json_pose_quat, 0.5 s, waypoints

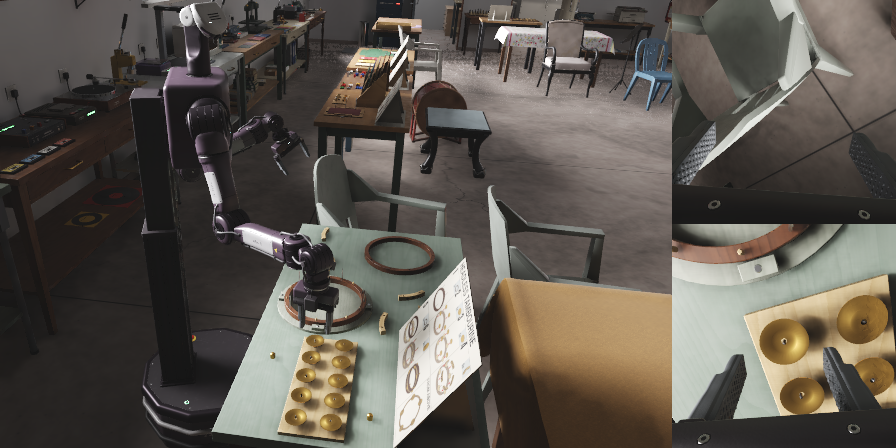R 323 -599 77, 0 1 -100, 87 -50 -1, 63. L 399 319 195, 46 13 -88, -78 -41 -47, 110. Base. Camera 113 -1750 973, 19 87 -45, 98 -20 3
{"right": {"position": [0.323, -0.599, 0.077], "rotation": [0.004, -0.866, -0.499, -0.001], "gripper": 0.063}, "left": {"position": [0.399, 0.319, 0.195], "rotation": [0.184, -0.822, 0.513, -0.163], "gripper": 0.110}, "base": [0.000, 0.000, 0.000]}

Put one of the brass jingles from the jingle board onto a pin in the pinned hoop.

{"right": {"position": [0.324, -0.600, 0.039], "rotation": [0.001, -0.866, -0.499, 0.002]}}
